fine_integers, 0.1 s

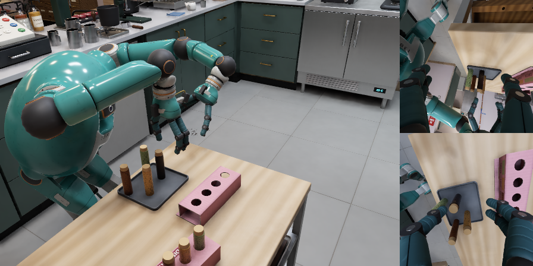R 463 -302 982, 0 1 -100, 82 -58 -1, 72, tips 0 -44 145, 12 44 147, -12 44 147. L 482 -101 937, -51 -53 -67, 81 -57 -17, 126, tips 0 75 145, 12 -74 147, -12 -74 147. Base. Camera 671 -1083 1491, -13 85 -52, 99 13 -3
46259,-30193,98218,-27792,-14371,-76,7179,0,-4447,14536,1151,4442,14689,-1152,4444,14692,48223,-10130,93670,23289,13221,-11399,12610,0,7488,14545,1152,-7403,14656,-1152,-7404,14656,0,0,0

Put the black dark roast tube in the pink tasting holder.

44983,-29584,97818,-28823,-12290,29,5758,0,-4047,14536,1152,3242,14689,-1152,3244,14692,48216,-10124,93670,23289,13221,-11398,12610,0,7433,14577,1152,-7403,14656,-1151,-7404,14656,20,-10,0
